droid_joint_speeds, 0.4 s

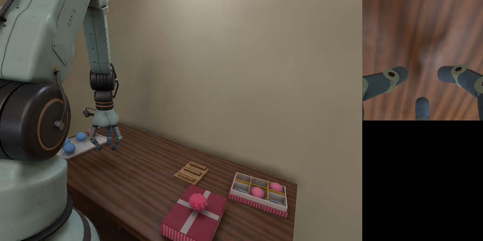R joints -36 23 125 -13 25 64, 294 234 80, 1 0 -100, 96 -29 1, 41, tips 0 -28 146, 25 14 147, -25 14 146. Torso joints 260. Base. Camera -124 -356 435, 80 50 -33, 55 -83 7

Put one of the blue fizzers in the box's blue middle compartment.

[-0.50, 0.20, -0.34, -0.03, 0.18, 0.58, 0.71, 0.000, 0.000, 0.000, 0.000, 0.000, 0.000, 0.000, 0.000, 0.000, 0.000, 0.000, 0.000, 0.000]
